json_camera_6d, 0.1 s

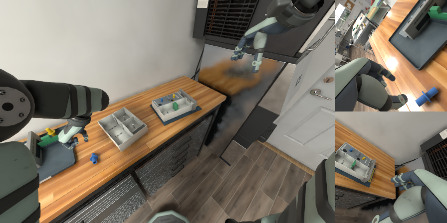R 228 -147 334, -1 73 68, -14 -68 72, 81, tips 13 -10 103, 18 89 104, 3 90 105, -11 90 102. L -355 127 450, 0 73 68, 78 -42 46, 20, tips 13 -17 104, 13 -62 105, 6 -37 63, -8 -34 56. Base. Head -8 43. Camera 1578, 0 -73 -68
{"right": {"position": [0.228, -0.147, 0.334], "rotation": [-0.990, 0.090, -0.106, -0.139, -0.677, 0.723], "gripper": 0.081, "thumb": [0.013, -0.010, 0.103], "index": [0.018, 0.089, 0.104], "middle": [0.003, 0.090, 0.105], "ring": [-0.011, 0.090, 0.102]}, "left": {"position": [-0.355, 0.127, 0.450], "rotation": [-0.623, -0.535, 0.571, 0.782, -0.422, 0.458], "gripper": 0.020, "thumb": [0.013, -0.017, 0.104], "index": [0.013, -0.062, 0.105], "middle": [0.006, -0.037, 0.063], "ring": [-0.008, -0.034, 0.056]}, "base": [0.000, 0.000, 0.000], "head": [-0.140, 0.751]}

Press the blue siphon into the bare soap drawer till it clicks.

{"right": {"position": [0.229, -0.147, 0.335], "rotation": [-0.990, 0.091, -0.105, -0.139, -0.677, 0.723], "gripper": 0.081, "thumb": [0.013, -0.010, 0.103], "index": [0.018, 0.089, 0.104], "middle": [0.003, 0.090, 0.105], "ring": [-0.011, 0.090, 0.102]}, "left": {"position": [-0.355, 0.127, 0.451], "rotation": [-0.559, -0.562, 0.610, 0.828, -0.406, 0.386], "gripper": 0.018, "thumb": [0.013, -0.018, 0.104], "index": [0.012, -0.062, 0.105], "middle": [0.006, -0.037, 0.062], "ring": [-0.008, -0.034, 0.056]}, "base": [0.000, 0.000, 0.000], "head": [-0.140, 0.752]}
